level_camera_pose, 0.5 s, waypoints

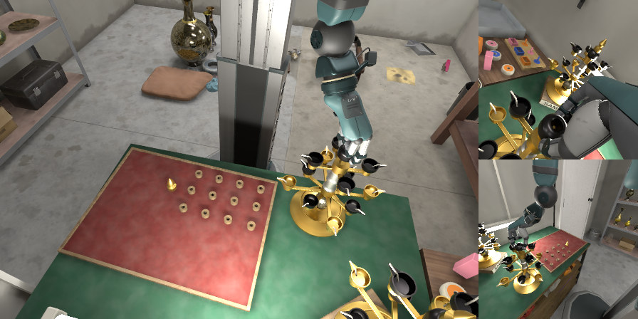R 250 432 388, 17 98 4, 20 1 -98, 20, tips 15 22 124, 15 71 125, 6 45 63. Base. Camera 700, 3 77 64, 100 -3 0
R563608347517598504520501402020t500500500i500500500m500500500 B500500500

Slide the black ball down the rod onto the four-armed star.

R563609347517598504520500402006t501516496i502484496
